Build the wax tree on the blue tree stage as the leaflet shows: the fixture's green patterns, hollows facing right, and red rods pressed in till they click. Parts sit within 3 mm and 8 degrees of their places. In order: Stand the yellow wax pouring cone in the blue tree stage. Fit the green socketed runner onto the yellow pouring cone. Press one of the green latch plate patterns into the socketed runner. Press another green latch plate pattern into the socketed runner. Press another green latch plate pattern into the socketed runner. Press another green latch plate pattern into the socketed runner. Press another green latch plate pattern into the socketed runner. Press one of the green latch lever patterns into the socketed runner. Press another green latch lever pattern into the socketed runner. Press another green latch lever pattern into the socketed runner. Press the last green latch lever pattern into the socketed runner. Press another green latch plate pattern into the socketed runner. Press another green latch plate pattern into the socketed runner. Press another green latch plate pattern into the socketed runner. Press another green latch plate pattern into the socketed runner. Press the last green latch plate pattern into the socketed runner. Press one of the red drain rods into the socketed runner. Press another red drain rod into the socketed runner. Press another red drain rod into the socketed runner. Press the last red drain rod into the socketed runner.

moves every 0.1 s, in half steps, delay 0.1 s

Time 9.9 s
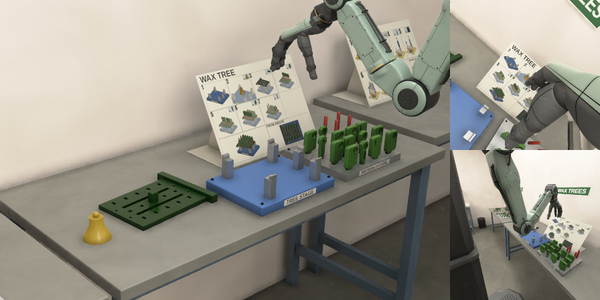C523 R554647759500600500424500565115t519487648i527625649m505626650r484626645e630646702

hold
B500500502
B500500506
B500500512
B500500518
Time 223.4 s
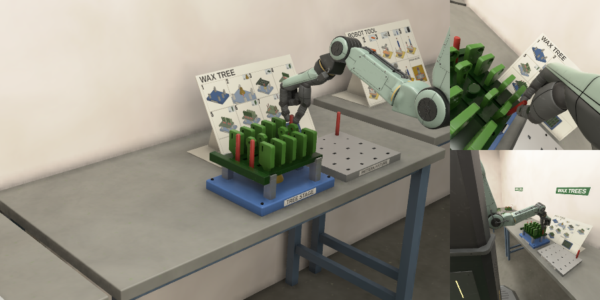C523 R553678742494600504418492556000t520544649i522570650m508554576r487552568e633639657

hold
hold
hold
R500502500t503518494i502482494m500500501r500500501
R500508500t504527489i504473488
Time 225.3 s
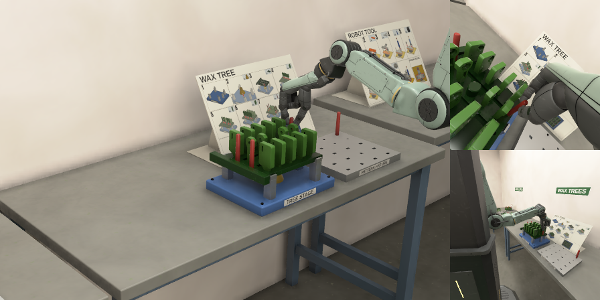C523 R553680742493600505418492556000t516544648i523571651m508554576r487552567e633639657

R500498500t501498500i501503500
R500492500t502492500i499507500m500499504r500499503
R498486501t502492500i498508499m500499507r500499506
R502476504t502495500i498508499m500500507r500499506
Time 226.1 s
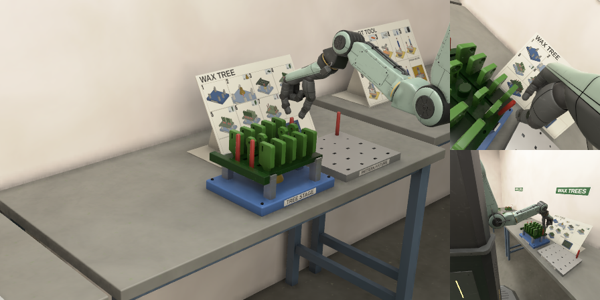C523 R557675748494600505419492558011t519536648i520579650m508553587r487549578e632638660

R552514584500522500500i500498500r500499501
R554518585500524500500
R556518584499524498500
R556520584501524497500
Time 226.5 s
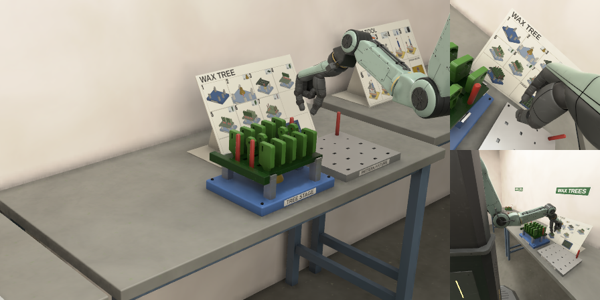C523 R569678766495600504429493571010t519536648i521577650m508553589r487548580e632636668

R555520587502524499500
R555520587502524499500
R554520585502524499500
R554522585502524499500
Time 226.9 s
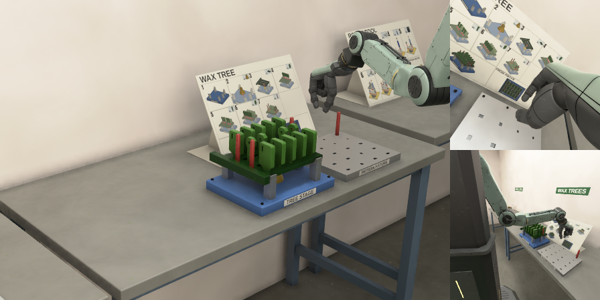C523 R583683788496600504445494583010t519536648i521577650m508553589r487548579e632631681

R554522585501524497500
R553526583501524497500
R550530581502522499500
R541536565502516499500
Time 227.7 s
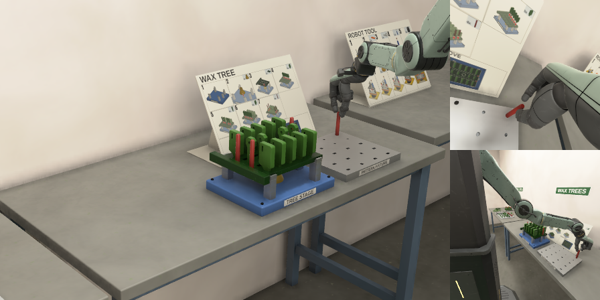C523 R599697813498600504465496593010t519536648i521577650m508553589r487548579e633617703

R497510499
hold
hold
R502498499t500499500
R504498498t500503500i500496500
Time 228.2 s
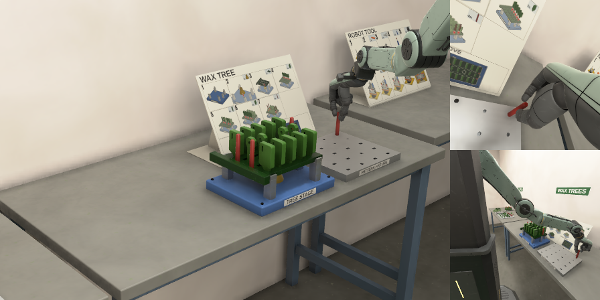C523 R599699813498600505465495593010t519536648i521577650m508553589r487548579e632616704

hold
Ri500495500
Rt500503500i500495500
Rt500503500i500495500
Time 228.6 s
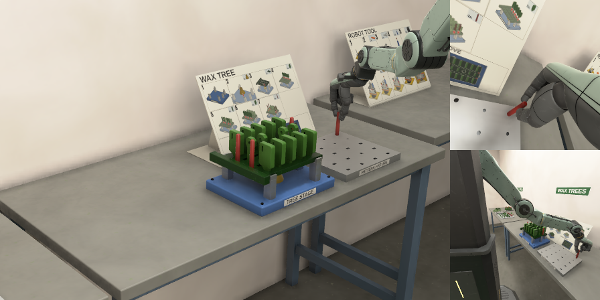C523 R599699813498600505465495593005t519538648i521573650m508553589r487548579e632616704

Ri501495500
Rt500503500i501495500
Rt500502500i500497499
R500498500t501506498i501494497m500500497r500501497
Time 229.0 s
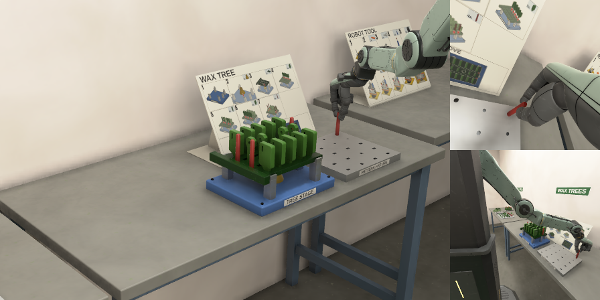C523 R599699813498600505465495593001t519540649i522568651m508553589r487548579e632616704

R499482498t501510497i501491496m500500496r500500496
R497462493
R488454473500496500500m500500496r500500497
R479458455500490500500m500500496r500500497
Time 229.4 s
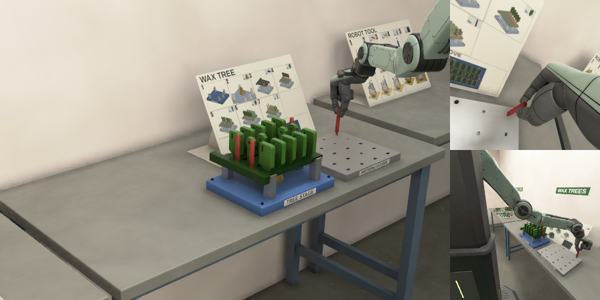C523 R599695813498600505465495593000t519541648i522568650m508553586r487548576e633618701

R471462436500484500500m500500496r500500497
R463466420498476501500m500500496r500501497
R459470409498470501500m500500496r500501497
R455474406498470501500
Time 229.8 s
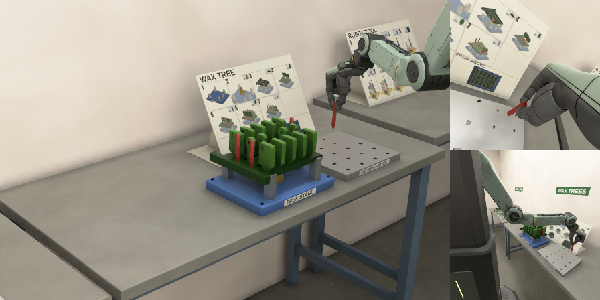C523 R592685796497600505451494587000t519541648i522568650m508553580r487549572e634630684

R456476404497470499500m500501497r500501497
R456478404497468499500
R454478404498468501500
R454478404498470501500m500500499r500501499
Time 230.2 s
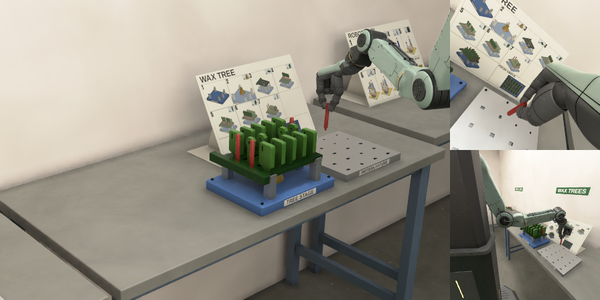C523 R582679775497600505432494573000t519541648i522568650m508554577r487550568e635635671

R456476404496470500500
R456478404496470500500
R455480406498470501500
R455482406498470501500
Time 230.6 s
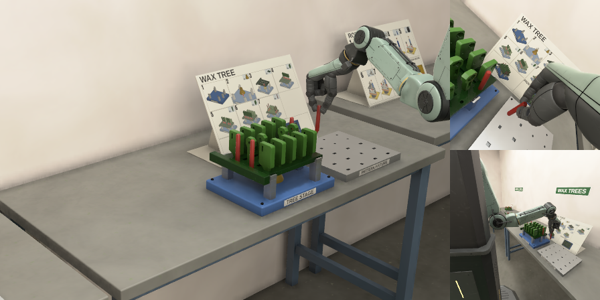C523 R573675756496600504419495559000t519541648i522568650m508554576r487551568e636638663

R458486412496474502500
R462494421496480502500
R473506440497488499500
R485520467
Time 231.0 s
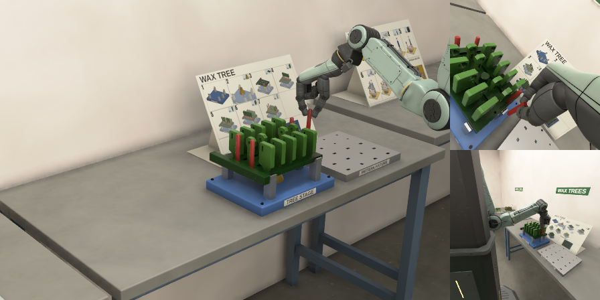C523 R564672737495600503410495543000t519541648i522568650m508554576r487551568e637640655

R494522487
R498512496
R498502501
hold
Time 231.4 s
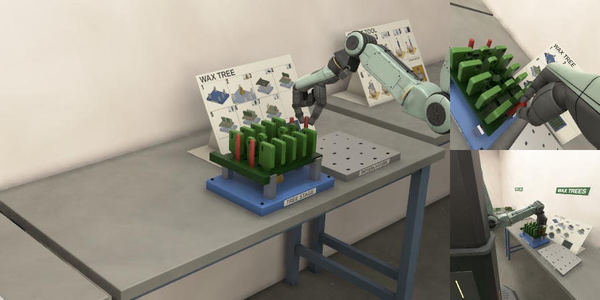C523 R562675732496600502409496541000t519541648i522568650m508554576r487551568e638640652

hold
R499504498
R499508498498500496500
R499508498
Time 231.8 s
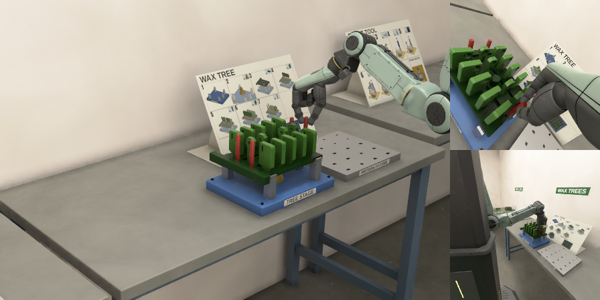C523 R562675732496600502409496541000t519541648i522568650m508554576r487551568e637640652

R498506501
R500508500
R500510500
hold
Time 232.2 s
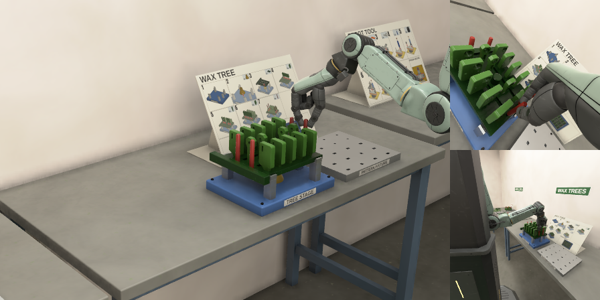C523 R562677732498600501409497541000t519541648i522568650m508554576r487551568e637640653

R500502500
hold
hold
R500504500t502512496i502489496
R500508500t503521492i504480492m500500501r500500501
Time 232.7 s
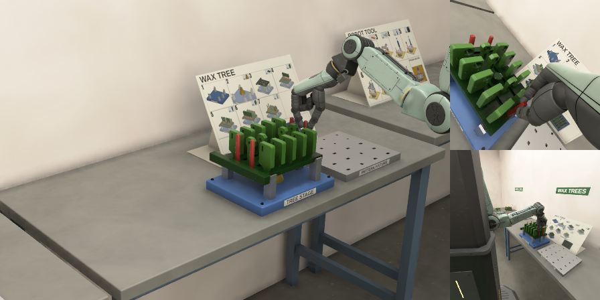C523 R562678732498600501409497541000t519541648i522568650m508554576r487551568e637640653

R500510500t504528489i505473488
R500512500i505472488
R499516498m500500499r500500499
R501520497
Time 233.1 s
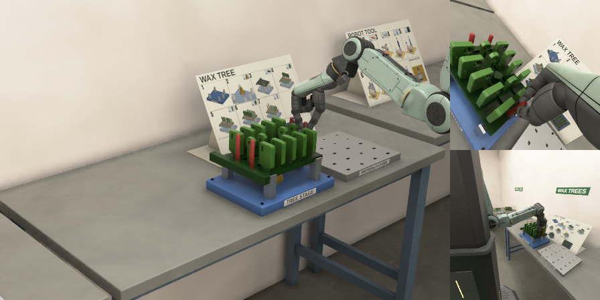C523 R562680733497600501409497541000t519543648i522567650m508554577r487551569e637640653

R501522497
R501520497
hold
hold
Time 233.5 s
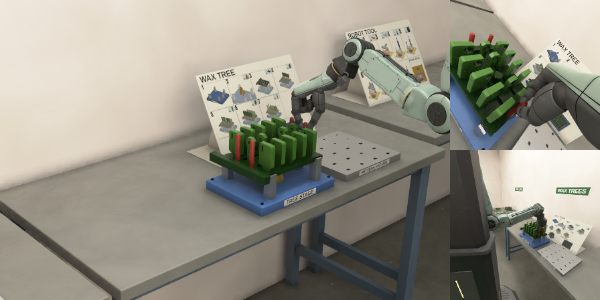C523 R562680733497600502409496541000t519543648i522567650m508554576r487551567e637640652

R501514497t502514496i503486495
R501508497t500501500i500500501
R499504498t500499500i500501500
R499502498
R499500498t500500499i500501499
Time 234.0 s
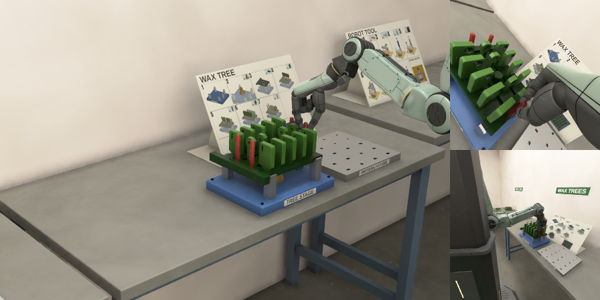C523 R562680732497600501409497541001t519541648i522568651m508554576r487551567e637640652

R500498500i500502500
R500492500t500496500i499506500m500500501r500500501
R498484501t500491501i498513500m500500502r500498506
R498468501t501490501i498515500m500499508r500499506
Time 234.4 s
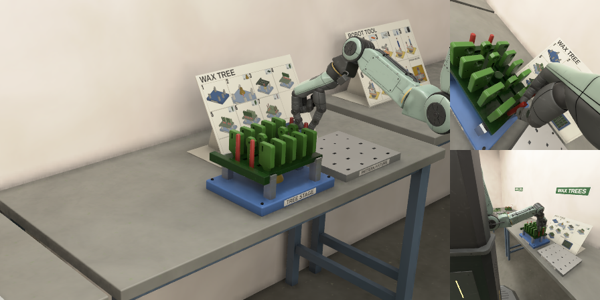C523 R562679732497600501409497541004t519539648i522570650m508554576r487551568e637640652

R501448497t500495500i498514499m500499505r500499507
R510430489t500499500i499505500m499499508r500499506
R520418477t500501500i500498500m499500506r500499505
R534420463i500495501m500500503r500499503
